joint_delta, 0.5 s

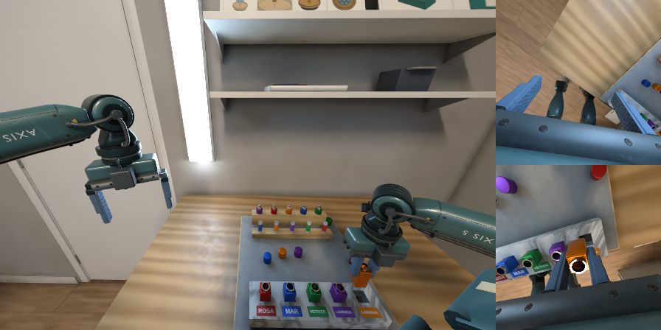R joints 99 109 -100 135 -93 91 -125, 246 -412 136, 0 0 -100, -48 -88 0, 27. L joints 110 19 -91 79 -72 99 -119, 491 62 305, 0 0 -100, 0 -100 0, 110. Torso joints 433. Base. Camera 113 -38 546, 84 -37 -40, -41 -91 0

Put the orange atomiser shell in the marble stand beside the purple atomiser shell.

R473536441501443436431494 L500500500501499499501500 B500500500
